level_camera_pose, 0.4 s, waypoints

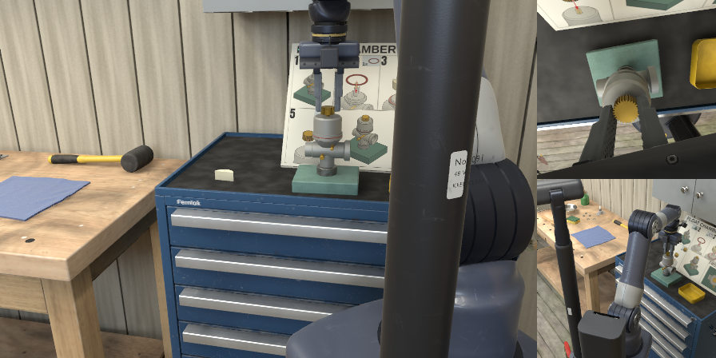R 112 198 968, 0 100 1, 100 0 -7, 25. Base. Camera 366, -1 34 94, 100 2 0
R528549492500600501600500493025 B500500500

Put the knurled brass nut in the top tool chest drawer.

R528550492500600500595499532000
